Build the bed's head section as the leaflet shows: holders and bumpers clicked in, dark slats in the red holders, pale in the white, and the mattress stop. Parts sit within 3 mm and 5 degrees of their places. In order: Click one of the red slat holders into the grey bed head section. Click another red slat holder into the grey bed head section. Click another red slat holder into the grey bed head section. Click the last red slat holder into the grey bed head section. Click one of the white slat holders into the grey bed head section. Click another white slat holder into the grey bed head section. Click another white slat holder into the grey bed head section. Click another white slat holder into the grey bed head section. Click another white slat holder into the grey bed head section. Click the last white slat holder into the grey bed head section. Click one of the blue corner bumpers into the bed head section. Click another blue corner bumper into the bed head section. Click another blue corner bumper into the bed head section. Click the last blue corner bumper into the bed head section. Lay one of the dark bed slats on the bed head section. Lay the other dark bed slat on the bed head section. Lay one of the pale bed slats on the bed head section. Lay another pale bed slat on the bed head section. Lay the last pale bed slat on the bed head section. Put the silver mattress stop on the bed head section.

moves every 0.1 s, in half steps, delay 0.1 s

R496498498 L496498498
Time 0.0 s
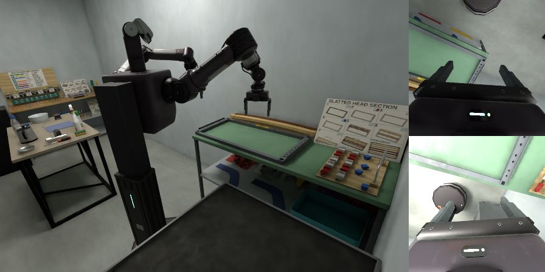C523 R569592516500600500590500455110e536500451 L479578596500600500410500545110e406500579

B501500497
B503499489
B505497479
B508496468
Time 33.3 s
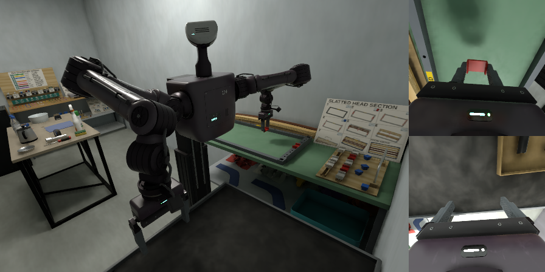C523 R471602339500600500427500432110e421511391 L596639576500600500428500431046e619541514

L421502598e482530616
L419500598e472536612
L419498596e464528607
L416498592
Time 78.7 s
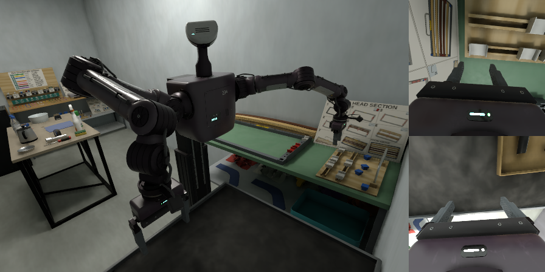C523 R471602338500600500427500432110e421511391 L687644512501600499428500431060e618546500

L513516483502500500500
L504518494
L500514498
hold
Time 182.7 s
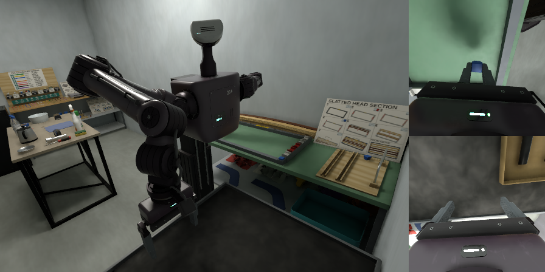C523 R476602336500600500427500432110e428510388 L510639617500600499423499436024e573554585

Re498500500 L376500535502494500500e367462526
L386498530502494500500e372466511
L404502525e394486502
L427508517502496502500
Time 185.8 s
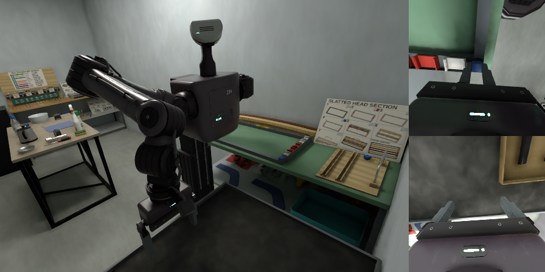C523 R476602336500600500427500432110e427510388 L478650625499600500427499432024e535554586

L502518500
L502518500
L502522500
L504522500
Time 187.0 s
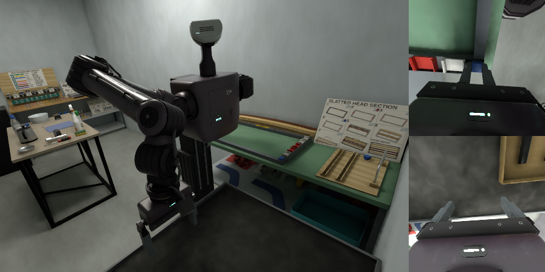C523 R476602336500600500427500432110e427510388 L478652625500600500426500432024e535555586

hold
hold
L502498500
hold
hold
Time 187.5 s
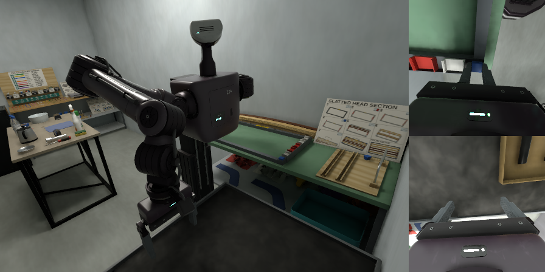C523 R476602336500600500427500432110e427510388 L478652625500600500426500432024e535555586

hold
L502498500500500500510
L502498500500500500507
hold
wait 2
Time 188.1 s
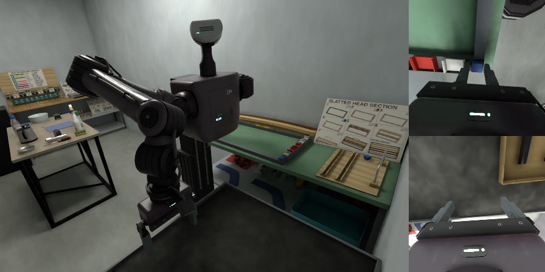C523 R476602336500600500427500432110e427510388 L478652625500600500426500432031e534555586

L502492500
L502478500
L506466500
L514462495500498500509
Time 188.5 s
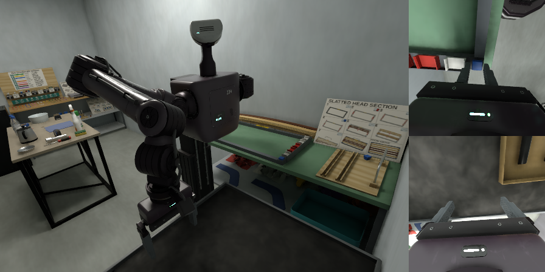C523 R476602336500600500427500432110e427510388 L478648625500600500426500432031e535554586

L531470490500496500500
L553486484498494498500
L579496476498492498500
L600500469498488498500
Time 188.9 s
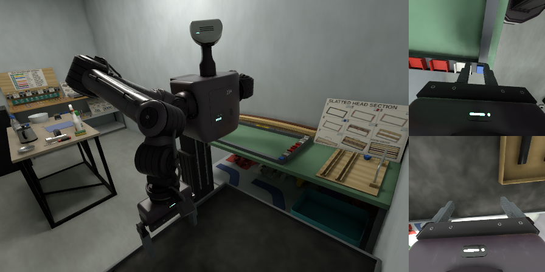C523 R476602336500600500427500432110e427510388 L487643622501600500429500430035e544550588

L616500462500486498500
L623500457500486496500
L627500453498486496500
L627500451498486496500
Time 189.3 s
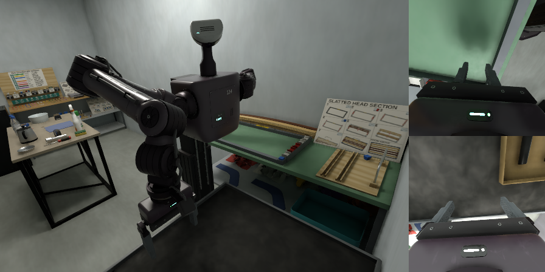C523 R476602336500600500427500432110e427510388 L513643613503600500437502423040e570549585

L625500451498486496500
L623500449498486496500
L623500449498486494500
L623500447498486494500
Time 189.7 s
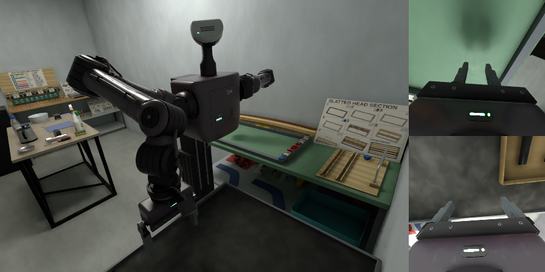C523 R476602336500600500427500432110e427510388 L541643602505600499446502416040e596551573

L618502445498486496500
L618502441498486496500e579500394
Re500500500 L620500439498486496500e564470391
L620500441498486496500e547438396
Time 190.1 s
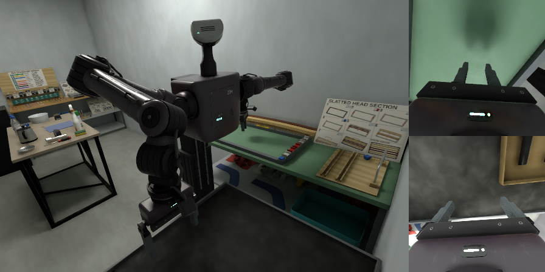C523 R476602336500600500427500432110e427510388 L568643589508600499456503410040e615553551

L618498441500486494500e533432397
L614498440500484494500
L614498436500484496500
L616500434498486496500
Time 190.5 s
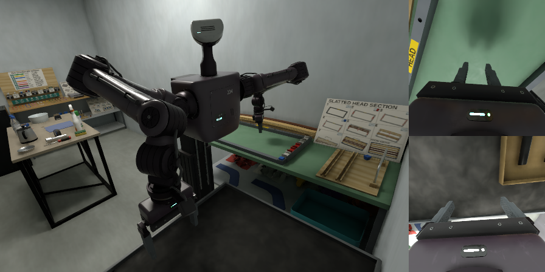C523 R476602336500600500427500432110e427510388 L598643573512599500468504405040e624538520

L613500432498486496500e496476388
L611500432500486496500
L611500430500486496500
L611498428498484496500
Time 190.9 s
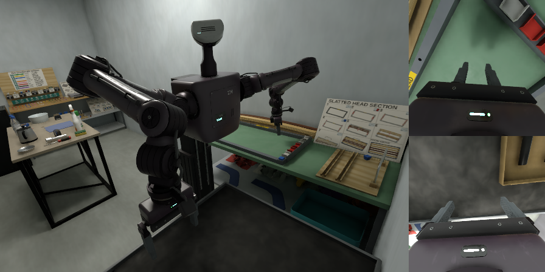C523 R476602335500600500427500432110e427511388 L620643559514599500477504403040e623534502

L609498428498484496500
L609498426498486496500
L607500424500486496500
L607500422500486496500
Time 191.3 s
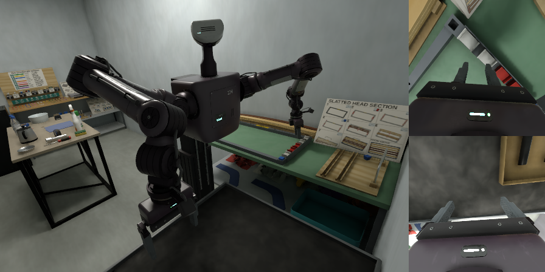C523 R476602335500600500427500432110e427511388 L645643542516599501488503401040e618529488

L605498420500486496500
L605498420500484496500e491494485
L602498418498484494500
L602498416498486494500
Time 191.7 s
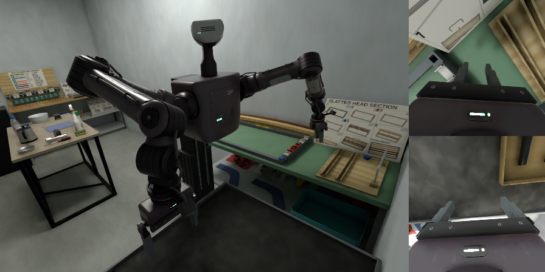C523 R476602335500600500427500432110e427511388 L669643524519598502500503400040e615528482

L600498417500486496500
L600498415498486496500
L596498415498486496500e514544505
L592498419500486494500e516566501
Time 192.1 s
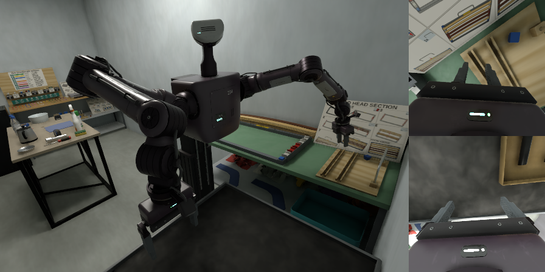C523 R476602335500600500427500432110e427510388 L694643502521598504512501401040e617534482

L581502426500488496500e519574513
L566504437498490496500e520572527
L547510457498494496500e520568533
L528520474498496498500e515560539
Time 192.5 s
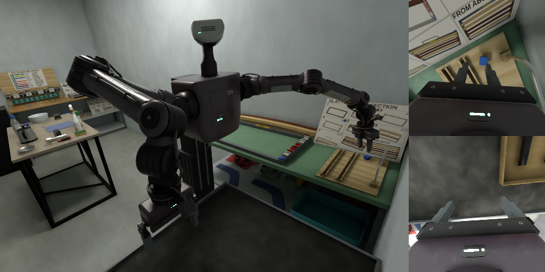C523 R476602335500600500427500432110e427510388 L708644488523597505520501402040e620546485

L513522487e510542531
L504516498e503526518
L498508500500500498500e500518506
Le500512502
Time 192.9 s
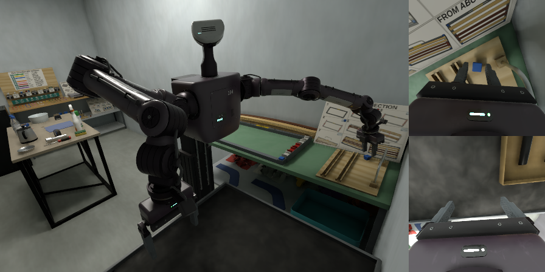C523 R476602336500600500427500432110e427511388 L712648486523597505521500402040e622555490

hold
hold
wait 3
L494498502
L492498503
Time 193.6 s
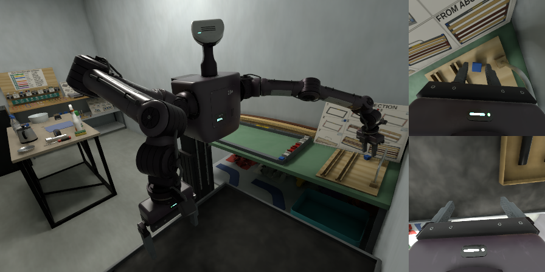C523 R476602335500600500427500432110e427510388 L712649486524597505521500402040e622556490

hold
hold
hold
L496504500500502500500
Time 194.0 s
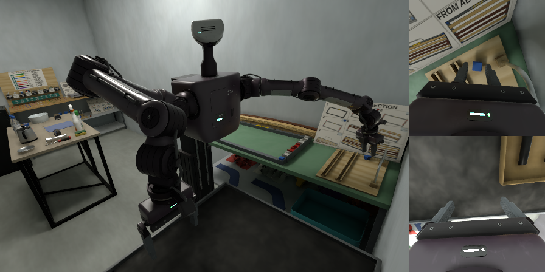C523 R476602335500600500427500432110e427510388 L711649486524597505521500402040e622555489

L494514498
L496518500500502500500
L496516502500502500460
L496510502
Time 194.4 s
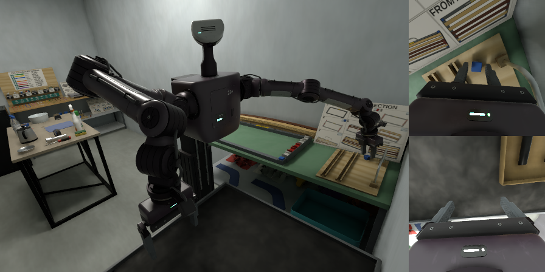C523 R476602335500600500427500432110e427510388 L711652486524597505520500402040e622557490

L496506500
hold
hold
hold
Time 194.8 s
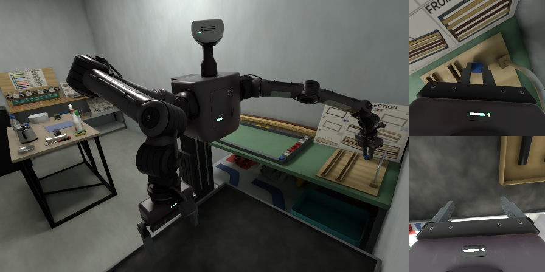C523 R476602335500600500427500432110e427510388 L711653486524597505519500402024e622559491

L496490500
L496480502
L496464502
L496452502
